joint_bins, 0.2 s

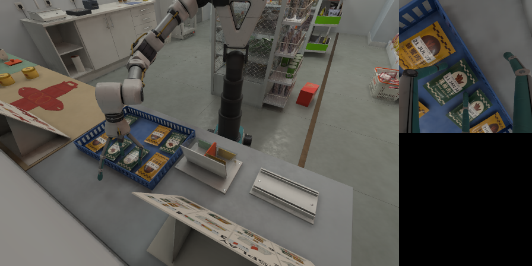R joints 47 35 -48 74 47 -84 103, 688 -351 26, 17 -4 -99, 21 -97 8, 136, tips 0 -58 200, 95 55 195, -47 28 200. Torso joints 417. Base. Camera 1068 83 617, -71 -21 -68, -26 97 -3

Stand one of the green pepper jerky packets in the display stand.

128 128 128 128 128 128 128 195 128 128 128 128 128 128 128 128 128 128 128 128 128
